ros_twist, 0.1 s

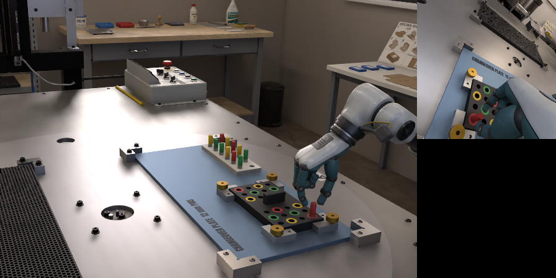R 604 -256 68, 0 0 -100, 86 -51 0, 10, tips 15 29 125, 16 64 126, 6 44 73, -10 41 65, -21 40 59. Base. Camera 1425 316 533, -64 -70 -33, -75 67 4

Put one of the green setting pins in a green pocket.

twist: {linear: {x: -0.048, y: -0.181, z: 0.028}, angular: {x: 0.00, y: 0.00, z: 0.00}}
gripper: {position: 0.010}
thumb: {thumb_x: 0.000, thumb_y: 0.000, thumb_z: 0.000}
index: {index_x: 0.000, index_y: 0.000, index_z: 0.000}
middle: {middle_x: 0.000, middle_y: -0.011, middle_z: 0.006}
ring: {ring_x: 0.000, ring_y: -0.010, ring_z: 0.007}
little: {little_x: 0.000, little_y: 0.000, little_z: 0.000}
cmd_vel: {linear: {x: 0.000, y: 0.000}, angular: {z: 0.00}}
